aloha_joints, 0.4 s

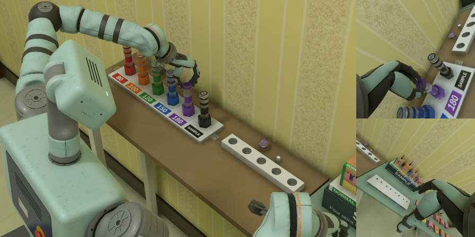R joints 129 134 -83 118 139 -107 47, 317 -471 329, 0 0 -100, 100 0 0, 81, tips 13 -10 103, 18 89 104, 3 90 105. L joints 98 85 -92 112 89 -54 61, 538 268 128, 0 0 -100, -97 23 0, 21, tips 13 -22 104, 20 -56 105, 5 -54 105. Torso joints 224. Base. Camera -212 -875 1237, 39 63 -67, 82 -57 -5
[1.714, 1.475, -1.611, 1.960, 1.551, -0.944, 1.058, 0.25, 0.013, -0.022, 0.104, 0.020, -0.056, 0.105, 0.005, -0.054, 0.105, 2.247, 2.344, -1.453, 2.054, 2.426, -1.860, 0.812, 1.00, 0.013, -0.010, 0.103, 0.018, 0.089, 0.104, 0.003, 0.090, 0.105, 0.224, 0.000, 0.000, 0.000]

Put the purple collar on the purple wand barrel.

[1.674, 1.464, -1.615, 1.967, 1.475, -0.909, 1.091, 0.07, 0.014, -0.029, 0.103, 0.019, -0.053, 0.105, 0.005, -0.051, 0.104, 2.247, 2.344, -1.453, 2.053, 2.426, -1.860, 0.812, 1.00, 0.013, -0.010, 0.103, 0.018, 0.089, 0.104, 0.003, 0.090, 0.105, 0.224, 0.000, 0.000, 0.000]
